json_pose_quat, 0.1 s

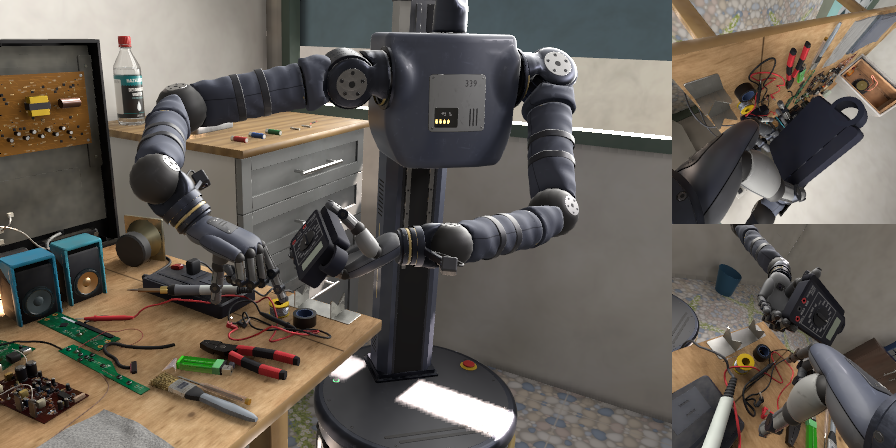R 431 -459 779, 7 13 -99, 43 89 15, 67, tips 17 -9 124, 15 103 125, 6 44 74, -10 41 66, -21 39 59. L 419 -351 874, -12 -79 60, 2 60 80, 77, tips 17 -3 126, 20 -96 126, 4 -94 125, -13 -89 121, -27 -91 109. Camera 1251 -515 1170, -92 22 -32, 22 98 2
{"right": {"position": [0.431, -0.459, 0.779], "rotation": [0.022, 0.222, 0.972, 0.073], "gripper": 0.067, "thumb": [0.017, -0.009, 0.124], "index": [0.015, 0.103, 0.125], "middle": [0.006, 0.044, 0.074], "ring": [-0.010, 0.041, 0.066], "little": [-0.021, 0.039, 0.059]}, "left": {"position": [0.419, -0.351, 0.874], "rotation": [0.893, 0.446, -0.049, -0.036], "gripper": 0.077, "thumb": [0.017, -0.003, 0.126], "index": [0.020, -0.096, 0.126], "middle": [0.004, -0.094, 0.125], "ring": [-0.013, -0.089, 0.121], "little": [-0.027, -0.091, 0.109]}}

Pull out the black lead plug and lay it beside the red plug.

{"right": {"position": [0.434, -0.458, 0.800], "rotation": [0.013, 0.197, 0.972, 0.131], "thumb": [0.015, -0.009, 0.124], "little": [-0.022, 0.039, 0.060]}, "left": {"position": [0.418, -0.351, 0.874], "rotation": [0.893, 0.446, -0.050, -0.035], "gripper": 0.063, "thumb": [0.018, -0.057, 0.116], "index": [0.020, -0.067, 0.127], "middle": [0.004, -0.071, 0.122]}}
